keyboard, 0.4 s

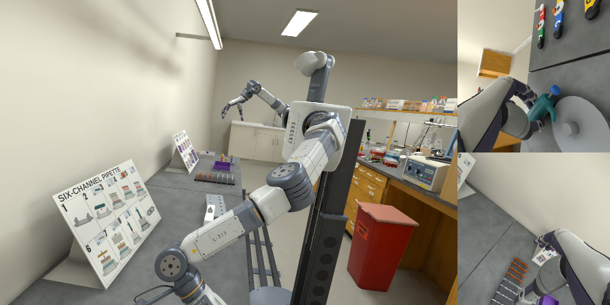R 36 103 1436, 0 100 0, -100 0 -2, 96, tips 15 -12 123, 21 106 124, 4 106 125, -13 107 122, -28 104 102. L 39 543 423, 33 90 28, -65 0 76, 23, tips 15 -27 124, 24 -65 126, 7 -66 125, -10 -40 64, -21 -39 57. Base. Camera 565, 3 22 98, 99 -12 0

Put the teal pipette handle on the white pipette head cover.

L> a16 r44 w19 k5 e3 j10 x15 index -1 2 -1 middle -1 1 -1 ring 0 0 -5 little 1 -1 -2
